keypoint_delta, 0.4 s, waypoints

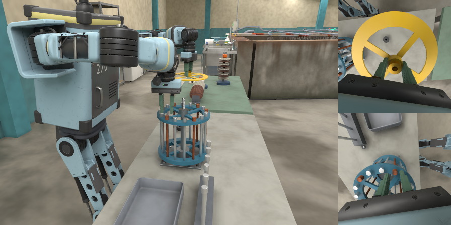R -13 310 890, 0 100 0, -98 0 18, 28. L 105 246 1317, -1 100 1, 51 0 86, 37. Base. Camera 571, 0 34 94, 100 1 0

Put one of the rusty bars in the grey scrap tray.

R501526500499501501499501501 L500498500495501492504501507 B500500500
